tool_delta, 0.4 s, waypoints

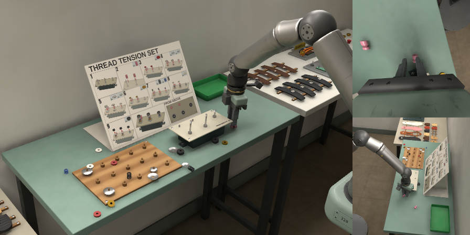R 246 807 1380, 0 100 0, 31 0 -95, 23. Base. Camera 1685, 2 50 86, 100 -4 0

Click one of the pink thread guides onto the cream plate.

R501501484
